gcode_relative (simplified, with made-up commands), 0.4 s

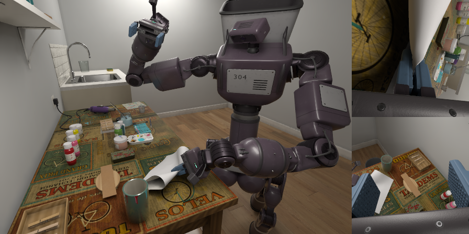R 494 -374 489, 94 10 -33, 22 -91 35, 94. L 647 -192 46, 10 -85 -52, -22 -53 82, 2. Camera 1144 13 450, -86 -36 -35, -38 93 -2

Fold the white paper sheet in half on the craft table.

T1 G91 G1 X0.0 Y-0.1 Z0.0
T2 G91 G1 X-0.2 Y1.0 Z0.4 A-0.1 B0.0 C-0.3 S41.8
